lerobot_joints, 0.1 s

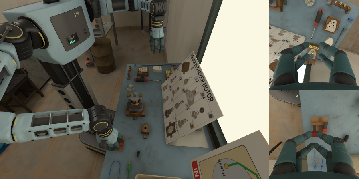R joints 55 69 -85 108 -112 67 -152, 397 -314 51, 0 0 -100, 97 26 0, 8, tips 19 -12 130, 19 12 130, -19 5 130, -19 -6 130. L joints 84 56 -82 107 88 -94 -6, 463 228 250, 0 0 -100, -55 84 0, 24, tips 19 20 131, 19 -20 131, -19 -20 131, -19 21 131. Torso joints 779. Base. Camera 611 -478 619, -29 65 -70, 94 34 -7
{"right_j1.pos": 54.7, "right_j2.pos": 69.3, "right_j3.pos": -85.1, "right_j4.pos": 108.2, "right_j5.pos": -111.8, "right_j6.pos": 67.3, "right_j7.pos": -152.1, "right_grip.pos": 7, "right_thumb_x.pos": 18.7, "right_thumb_y.pos": -11.8, "right_thumb_z.pos": 130.1, "right_index_x.pos": 18.6, "right_index_y.pos": 12.5, "right_index_z.pos": 130.3, "right_middle_x.pos": -18.6, "right_middle_y.pos": 4.5, "right_middle_z.pos": 130.2, "right_ring_x.pos": -18.6, "right_ring_y.pos": -5.8, "right_ring_z.pos": 130.4, "left_j1.pos": 83.6, "left_j2.pos": 55.7, "left_j3.pos": -81.5, "left_j4.pos": 106.8, "left_j5.pos": 87.6, "left_j6.pos": -93.9, "left_j7.pos": -6.1, "left_grip.pos": 22, "left_thumb_x.pos": 18.5, "left_thumb_y.pos": 20.5, "left_thumb_z.pos": 131.3, "left_index_x.pos": 18.6, "left_index_y.pos": -20.1, "left_index_z.pos": 130.7, "left_middle_x.pos": -18.6, "left_middle_y.pos": -20.5, "left_middle_z.pos": 130.6, "left_ring_x.pos": -18.6, "left_ring_y.pos": 20.5, "left_ring_z.pos": 130.8, "t1.pos": 778.9, "forward.pos": 0.0, "left.pos": 0.0, "turn_left.pos": 0.0}

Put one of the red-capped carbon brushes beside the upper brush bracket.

{"right_j1.pos": 55.2, "right_j2.pos": 68.2, "right_j3.pos": -84.9, "right_j4.pos": 108.4, "right_j5.pos": -111.8, "right_j6.pos": 68.4, "right_j7.pos": -151.1, "right_grip.pos": 0, "right_thumb_x.pos": 18.7, "right_thumb_y.pos": 1.2, "right_thumb_z.pos": 124.7, "right_index_x.pos": 18.6, "right_index_y.pos": -8.1, "right_index_z.pos": 120.5, "right_middle_x.pos": -18.6, "right_middle_y.pos": -15.0, "right_middle_z.pos": 118.8, "right_ring_x.pos": -18.6, "right_ring_y.pos": 13.6, "right_ring_z.pos": 119.3, "left_j1.pos": 83.6, "left_j2.pos": 55.7, "left_j3.pos": -81.5, "left_j4.pos": 106.8, "left_j5.pos": 87.6, "left_j6.pos": -93.9, "left_j7.pos": -6.1, "left_grip.pos": 22, "left_thumb_x.pos": 18.5, "left_thumb_y.pos": 20.3, "left_thumb_z.pos": 131.2, "left_index_x.pos": 18.6, "left_index_y.pos": -20.3, "left_index_z.pos": 131.1, "left_middle_x.pos": -18.6, "left_middle_y.pos": -20.4, "left_middle_z.pos": 130.7, "left_ring_x.pos": -18.6, "left_ring_y.pos": 20.8, "left_ring_z.pos": 130.8, "t1.pos": 779.0, "forward.pos": 0.0, "left.pos": 0.0, "turn_left.pos": 0.0}
